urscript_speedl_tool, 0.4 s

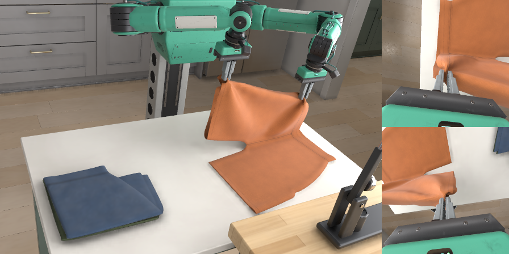R 190 581 1283, -4 100 8, -89 0 -45, 4. L 525 699 1444, -3 100 6, -89 0 -45, 10. Base. Camera 885, 6 53 85, 99 -12 0

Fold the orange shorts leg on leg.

speedl(in_tool([0.027, 0.000, -0.002, 0.00, -0.01, 0.00]), a=5) # right
rq_move(243) # right
speedl(in_tool([0.016, -0.001, -0.002, 0.00, -0.03, 0.00]), a=5) # left
rq_move(243) # left
set_base([0.000, 0.000, 0.000])
